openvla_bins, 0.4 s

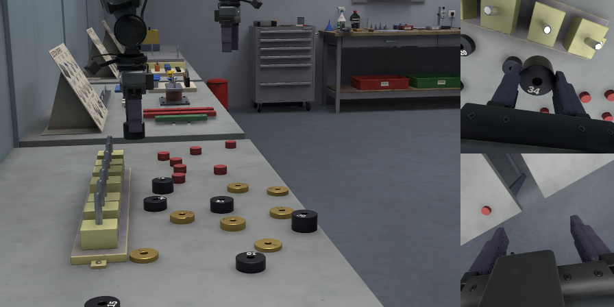R 0 -328 2065, 1 97 22, 20 -22 95, 94. L -215 -65 1497, 1 97 23, -24 -22 95, 47. Base. Camera 415, -1 -97 -22

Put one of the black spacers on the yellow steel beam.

128 128 128 128 128 128 255 122 136 54 129 134 130 101 128 128 128
